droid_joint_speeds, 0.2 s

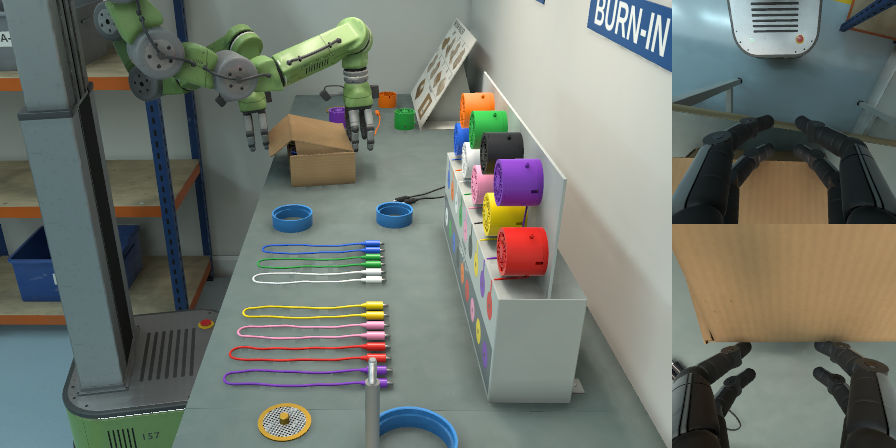R joints -17 19 35 52 131 130 61, 590 -49 83, 5 -1 -100, 3 100 -1, 70, tips 19 -43 146, 18 42 147, -18 42 146, -18 -43 146. L joints -33 -28 42 104 116 149 59, 342 43 64, 9 -1 -100, 4 100 0, 22, tips 18 19 147, 18 -19 147, -18 -18 147, -18 20 147. Torso joints 703. Base. Camera 289 -1610 608, 13 89 -43, 99 -16 -2

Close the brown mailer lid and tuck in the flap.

[0.00, 0.00, 0.00, 0.00, 0.00, 0.00, 0.00, 0.44, 0.000, 0.000, 0.000, 0.000, 0.000, 0.000, 0.000, 0.000, 0.000, 0.000, 0.000, 0.000, 0.14, 0.12, 0.38, -0.33, -0.24, 0.27, -0.37, 0.82, 0.000, 0.000, 0.000, 0.000, 0.000, 0.000, 0.000, 0.000, 0.000, 0.000, 0.000, 0.000, 0.000, 0.000, 0.000, 0.00]
